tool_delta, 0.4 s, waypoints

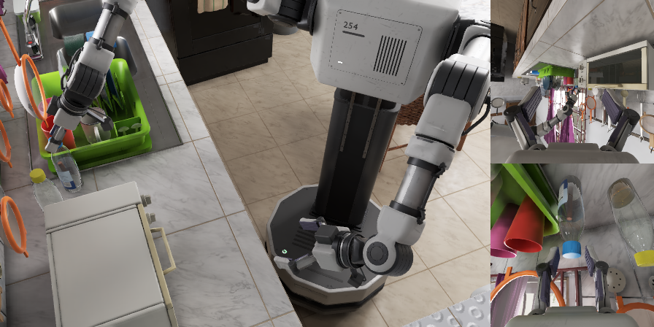R -482 810 815, -58 82 -4, 8 0 -100, 44. L 93 809 512, -71 53 46, -54 0 -84, 96. Camera 997, 0 74 67, 100 0 0

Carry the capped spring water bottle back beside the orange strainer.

R526500448500500500513 L500500500
